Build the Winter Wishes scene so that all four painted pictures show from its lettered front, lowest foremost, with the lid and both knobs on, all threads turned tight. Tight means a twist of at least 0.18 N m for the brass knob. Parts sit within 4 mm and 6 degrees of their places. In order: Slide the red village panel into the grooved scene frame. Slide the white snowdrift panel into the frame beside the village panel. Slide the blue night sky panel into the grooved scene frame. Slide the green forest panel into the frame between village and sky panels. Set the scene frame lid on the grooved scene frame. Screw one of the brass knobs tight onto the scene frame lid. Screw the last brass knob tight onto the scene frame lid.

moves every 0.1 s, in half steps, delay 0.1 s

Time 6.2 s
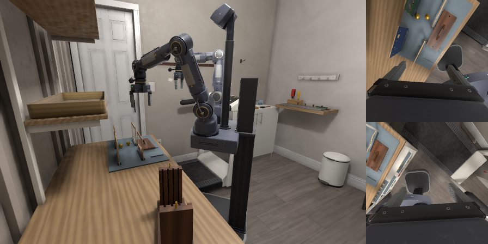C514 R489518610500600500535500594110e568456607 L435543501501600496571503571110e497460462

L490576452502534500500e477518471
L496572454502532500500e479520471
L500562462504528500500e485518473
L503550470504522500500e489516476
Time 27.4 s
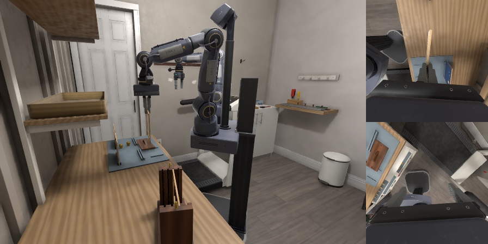C514 R489518610500600500535500594110e567456607 L462535438499600501404500472003e533454460

L550474400500504500500
L550474400500504498500
L552476400498504498500
L552478402498506500500
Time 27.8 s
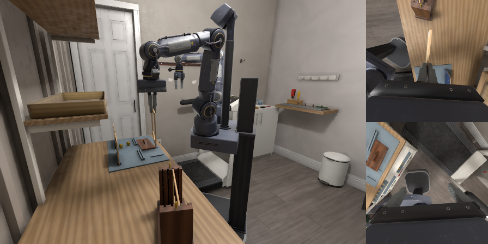C514 R489518610500600500535500594110e567456607 L472530417500600501403500474003e533453462

L552478402
L552480400500504500500
L550482400500504500500
L550486400498504500500
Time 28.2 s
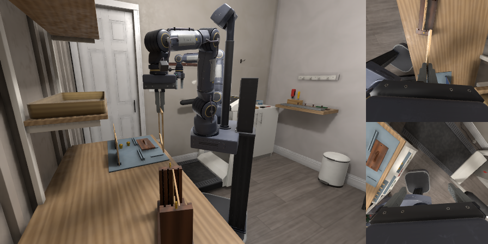C514 R489518610500600500535500594110e568456607 L483525395499600502403500478003e526454459

L550492402498504500500
L552498398498504500500
L552508400498504500500
L550526406500504500500e447544432
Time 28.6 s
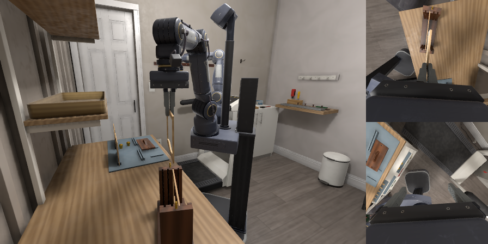C514 R489518610500600500535500594110e568456607 L494525374499600501402500480003e511460450

L546542414500504500500
L533550439498504500500
L519550467
L509536486
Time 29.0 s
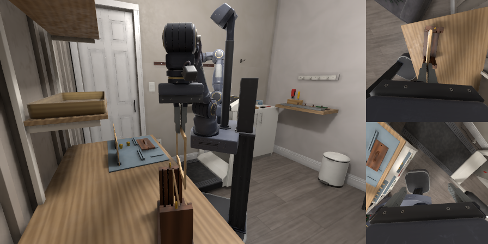C514 R489518610500600500535500594110e568456607 L501535360500600501401500483003e505468437

L502520498
L502514500
L502512502
hold
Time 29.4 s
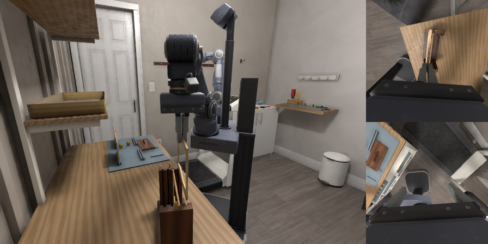C514 R489518610500600500535500594110e567456607 L501539359500600501401500483003e505469436

hold
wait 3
L502498504
hold
hold
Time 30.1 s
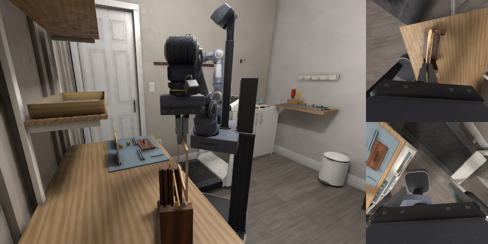C514 R489518610500600500535500594110e567456607 L501540360500600501401500483003e505469437

hold
L500508500500502500500
L500518500
L502526502
L502528502
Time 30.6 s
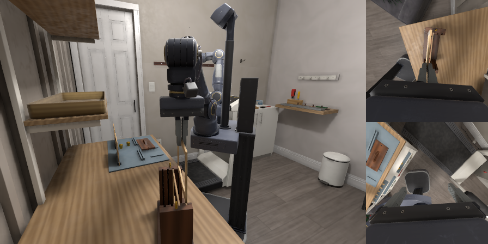C514 R489518610500600500535500594110e567456607 L501542360500600501401500484003e504469436

L502544502
L502562500
L502576500
L502586502
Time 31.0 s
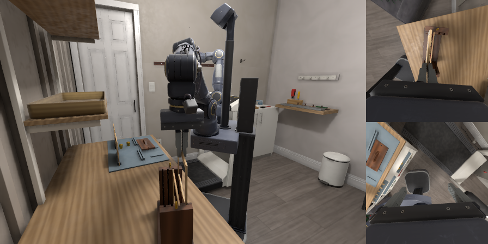C514 R489518610500600500535500594110e567456607 L501553360500600501401500484003e502472433

L502584502
L502574502
L502554500
L502536502
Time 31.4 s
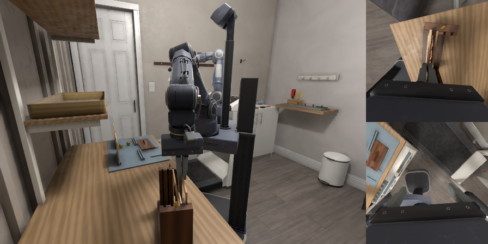C514 R489518610500600500535500594110e567456607 L501571360500600501401500484003e500477429

L502524502
L502520502
L502512502
hold
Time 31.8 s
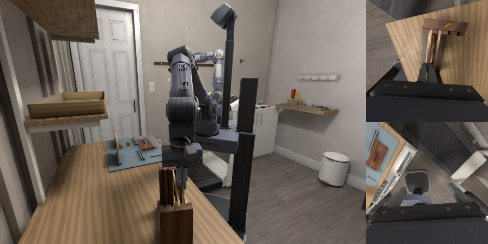C514 R489518610500600500535500594110e567456607 L501576360500600501401500484003e499479428

hold
L502500502500500500510
L500500502500500500506
hold
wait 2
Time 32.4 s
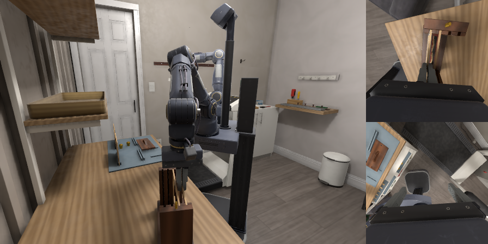C514 R489518610500600500535500594110e567456607 L501576360500600501401500484008e499479428

hold
hold
hold
L504478500
L502454504500500500534
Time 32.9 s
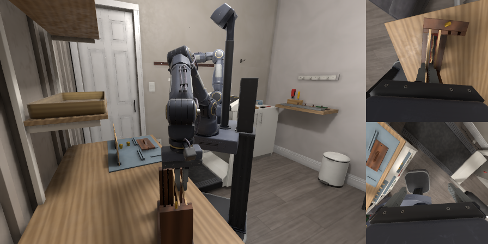C514 R489518610500600500535500594110e567456607 L501575360500600501401500484008e499479428

L493432516500498500500
L481422533500496502500
L466426557
L455442576500496502500
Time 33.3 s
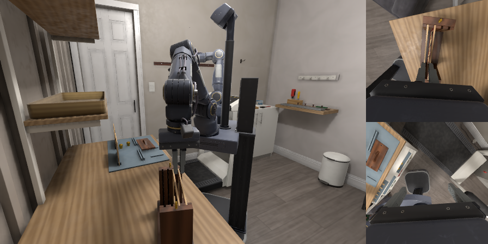C514 R489518610500600500535500594110e567456607 L496560366499600500402499482008e502469437

L448462588500494502500
L444474592500494502500
L442484594500494502500
L440492596500494502500
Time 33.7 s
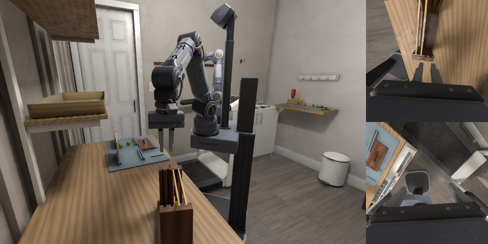C514 R489518610500600500535500594110e567456607 L484554386497600499403497478033e511459451

L442500594500494502500
L440504596500494502500
L440508596500494502500
L440510596500494504500
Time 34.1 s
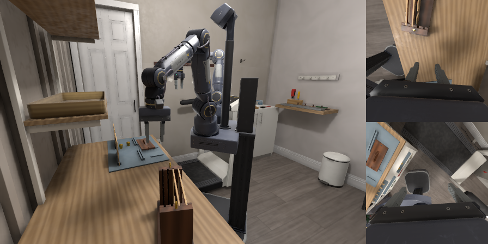C514 R489518610500600500535500594110e567456607 L471555406496600498404496474042e519456456

L442510592500494504500
L442508592500494502500
L440506596500494502500
L442506596500494504500
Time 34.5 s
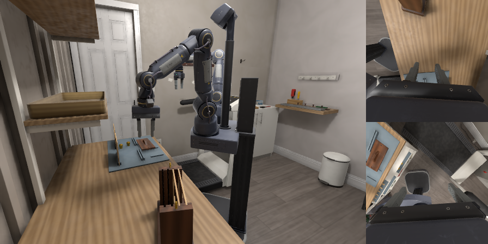C514 R489518610500600500535500594110e567456607 L458557426495600498405494470042e519455456

L442504594500494504500
L440504592500494502500
L438506591500496502500
L438506591500496504500
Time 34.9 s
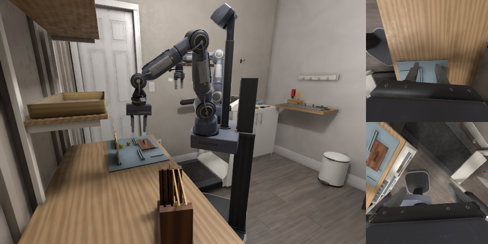C514 R489518610500600500535500594110e568456607 L444559446493600497406492466042e513457456

L438506591500494504500
L434508591500494504500
L432514585500494502500
L429520579500494502500
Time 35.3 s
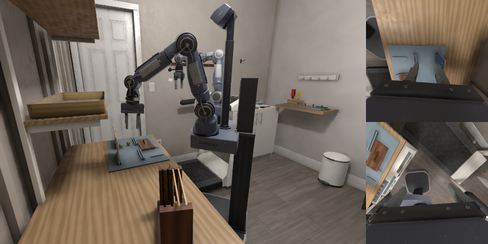C514 R489518610500600500535500594110e568456607 L430561465492600496408490462042e500459459

L423530571500494504500
L426538557500496504500e421536527
L436542535500496504500
L451540512
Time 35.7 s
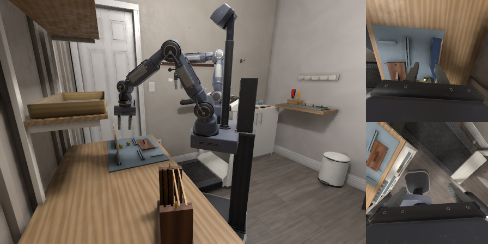C514 R489518610500600500535500594110e568456607 L414569477490599495410489459042e483467465

L472528499
L488518495
L494512496500498502500
L494510496
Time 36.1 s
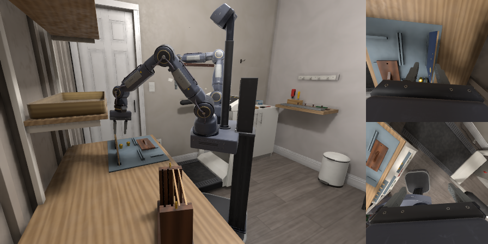C514 R489518610500600500535500594110e568456607 L410574477489599495410488458042e478470466

hold
hold
hold
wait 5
L494512494
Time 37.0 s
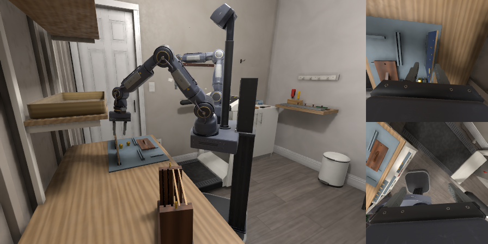C514 R489518610500600500535500594110e568456607 L409575476489599495410488457042e478470466

L484524489
L482532489
L488530493502502500500
L496520496
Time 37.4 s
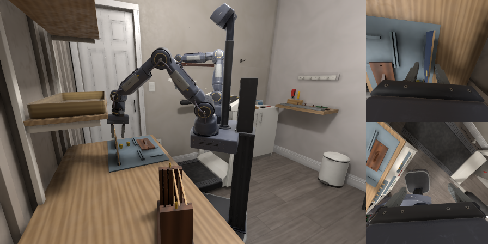C514 R489518610500600500535500594110e568456607 L406580475489599495410488458042e473474466

L500504500500500500500
L502498500
L502498500500500500460
L502498500500500500460
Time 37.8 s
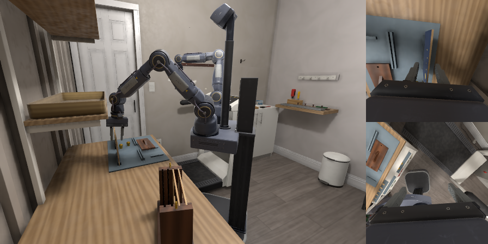C514 R489518610500600500535500594110e568456607 L405582474489599495410488458042e473475466

L502498500500500500460
L502498500500500502464
hold
L502498500500500500500
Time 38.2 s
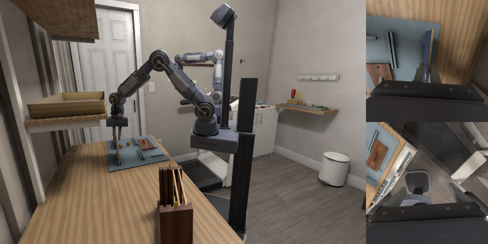C514 R489518610500600500535500594110e568456607 L405582474489599495410488458005e473475466

hold
hold
hold
hold
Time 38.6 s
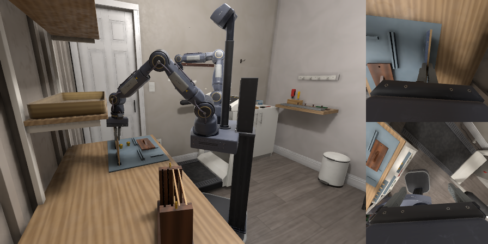C514 R489518610500600500535500594110e568456607 L406582475491600496410490458004e472475466

L502478500
L512462503
L532454501498502504500
L558458498
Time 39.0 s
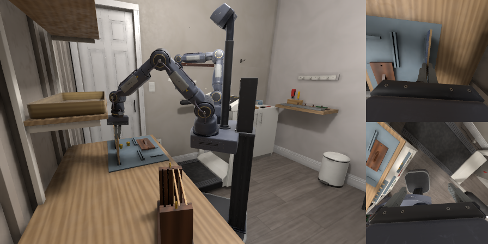C514 R489518610500600500535500594110e568456607 L408577475490599495410489458003e477471466

L579458481500504498500
L588454460500506498500
L581452437500506496500
L571452423502506496500
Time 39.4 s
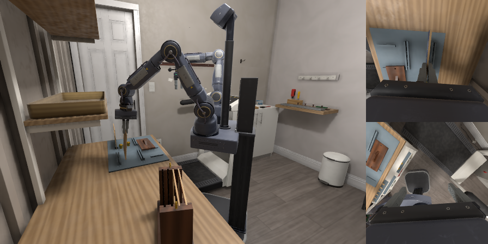C514 R489518610500600500535500594110e568456607 L424568470490599496409489461003e494462461

L564452413502506496500
L558452412500504496500
L556452408500504496500
L554454408500506496500
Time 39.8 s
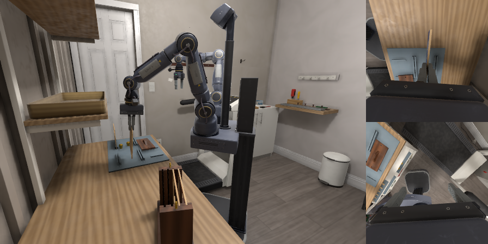C514 R489518610500600500535500594110e568456607 L437558451492600497407491465003e509457456

L552454406500506498500
L550454406500506498500
L550456408500504498500
L550454406500504498500
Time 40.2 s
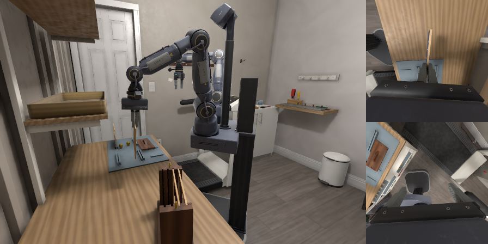C514 R489518610500600500535500594110e567456607 L447549432494600498405493469003e518456456

L552454404500506496500
L552458406500506496500
L552458404500506498500
L552460406498506498500
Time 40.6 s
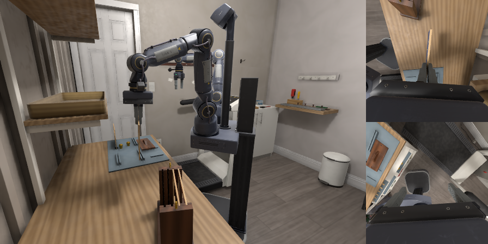C514 R489518610500600500535500594110e567456607 L458540411495600499404495472003e520455456

L554460404498506498500
L554462404500504498500
L554466402500504498500
L554468402500506498500
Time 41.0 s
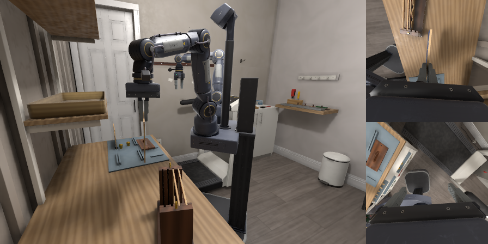C514 R489518610500600500535500594110e568456607 L469531391497600499403497476003e514457453

L556476402500506496500
L556484400500506496500
L554506404500506498500
L552526412500506498500e475550433
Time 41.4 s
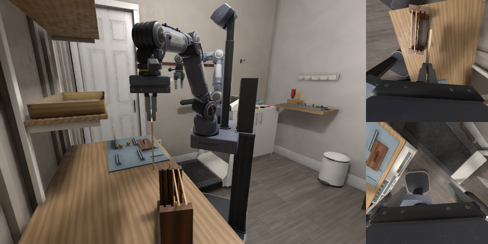C514 R489518610500600500535500594110e568456607 L480527370499600500402499481003e503466443

L541542436e488542445
L526546461498502500500
L511536484498502500500
L504520496
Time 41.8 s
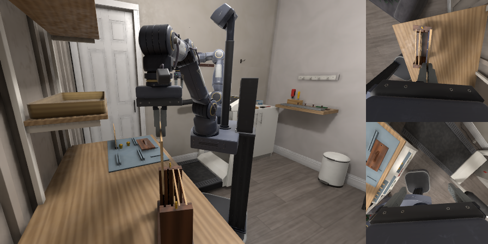C514 R489518610500600500535500594110e568456607 L487536357500600500401500483003e501472434

L502512500
L502510500
L504506502
hold
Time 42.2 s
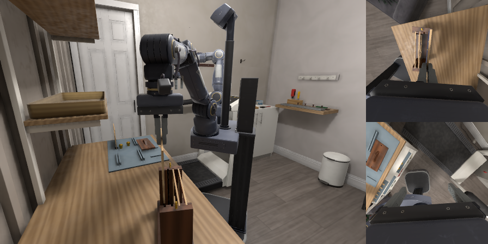C514 R489518610500600500535500594110e567456607 L488540357500600500401500483003e501473434

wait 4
L502498502
hold
hold
L502506504
L502516504
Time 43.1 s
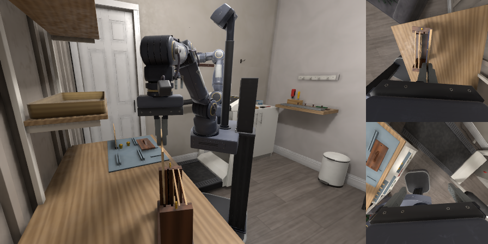C514 R489518610500600500535500594110e567456607 L488540357500600500401500483003e501473434

L502524504
L502528502
L502544502
L504560502
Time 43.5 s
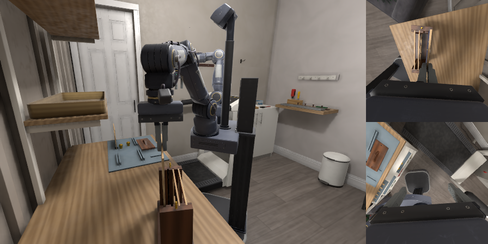C514 R489518610500600500535500594110e567456607 L487546358500600500401500483003e500474433

L502578502
L502584500
L502584500
L502572502
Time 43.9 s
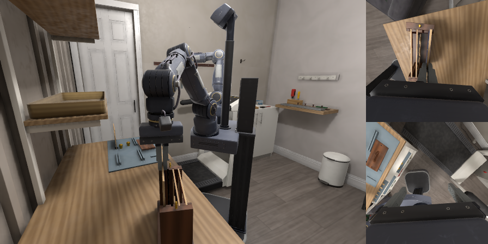C514 R489518610500600500535500594110e567456607 L488563358500600500401500483003e497478430

L502554502
L502536502
L502524502
L502520502
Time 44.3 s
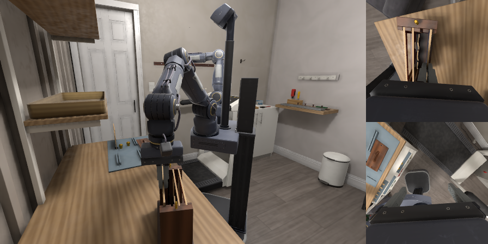C514 R489518610500600500535500594110e567456607 L487574358500600500401500483003e495482428

L502510502
hold
hold
L502500502500500500510
L502500502500500500506
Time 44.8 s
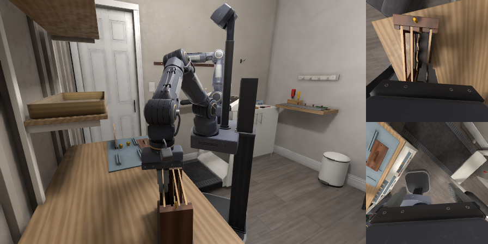C514 R489518610500600500535500594110e567456607 L488576358500600500401500483003e495482427

hold
hold
hold
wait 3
L502478500
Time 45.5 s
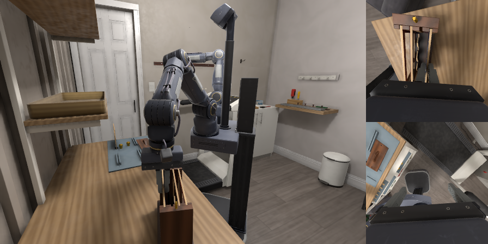C514 R489518610500600500535500594110e567456607 L487577358500600500401500483008e495482427

L502454502500500500534
L497432516
L489424534498498502500
L477430559498496502500
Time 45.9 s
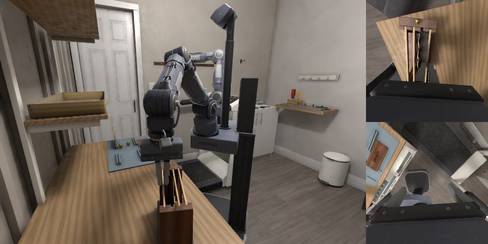C514 R489518610500600500535500594110e568456607 L487566360500600500401500483015e497475433

L467444581500496502500
L462458594500496502500
L462470600
L462480602500496500500
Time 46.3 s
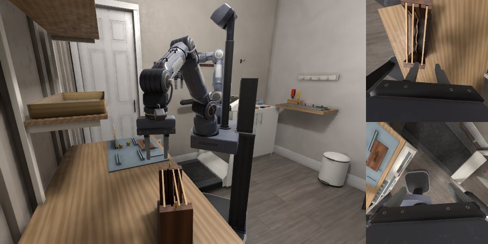C514 R489518610500600500535500594110e567456607 L479556377498600499402498480042e504463447

L460486604502496502500
L462492602502496502500
L464496601500496502500
L464500605500496502500
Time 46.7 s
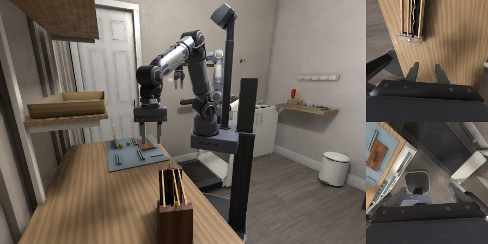C514 R489518610500600500535500594110e567456607 L470553399498600499403497478042e515457455

L462502604500496502500
L462504602500496502500
L460504602500496502500
L460506600502496502500
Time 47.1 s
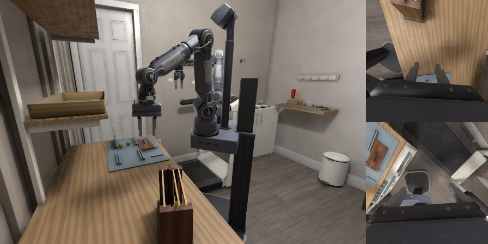C514 R489518610500600500535500594110e567456607 L462554421496600498403496475042e522455456

L458508602502494502500
L458508602
L456506600500496502500
L454504598500496502500
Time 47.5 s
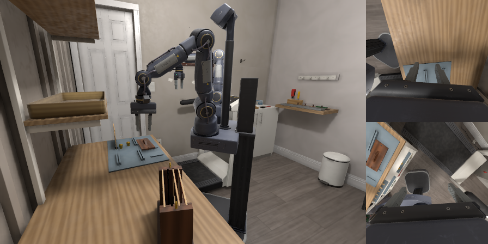C514 R489518610500600500535500594110e567456607 L452556443495600498404495472042e519456456

L454504598500496502500
L450504600500496502500
L450502596500496504500
L448502596500496504500
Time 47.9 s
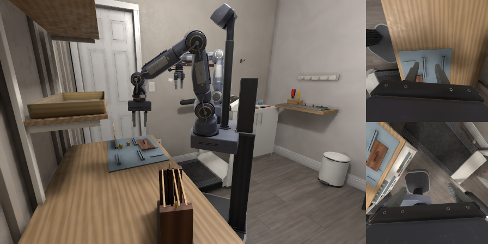C514 R489518610500600500535500594110e568456607 L441557463495600497405494469042e509457458

L446502596500496502500
L444502594502496502500
L444500592502496502500
L442502592500496502500
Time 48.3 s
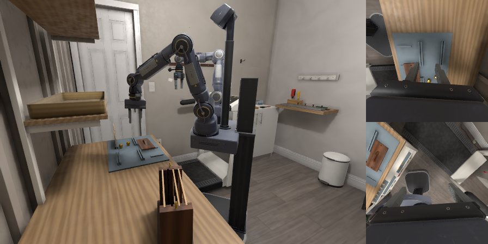C514 R489518610500600500535500594110e568456607 L429558484493600497406492466042e495460464

L442504592500496502500
L440504590500496504500
L438504589500496504500
L438506587500496504500
